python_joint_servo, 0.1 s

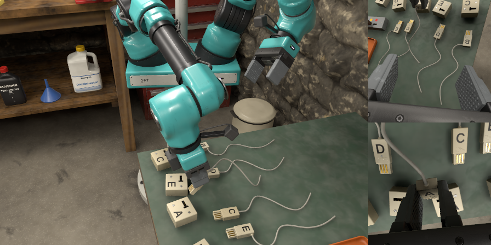R joints -17 68 47 -5 65 93, 813 -1 87, 2 28 -96, 96 26 10, 24. L joints -4 22 108 49 20 59, 613 178 229, 56 -55 -62, -83 -38 -41, 79. Camera 1315 -56 626, -79 4 -61, 5 100 0
right.servo_j([-0.305, 1.191, 0.817, -0.080, 1.136, 1.629])
right.gripper.move(0.024)
left.servo_j([-0.069, 0.376, 1.892, 0.861, 0.349, 1.025])
left.gripper.move(0.079)

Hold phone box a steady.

right.servo_j([-0.226, 1.186, 0.748, 0.144, 1.195, 1.535])
right.gripper.move(0.000)
left.servo_j([-0.115, 0.479, 1.790, 0.757, 0.346, 1.186])
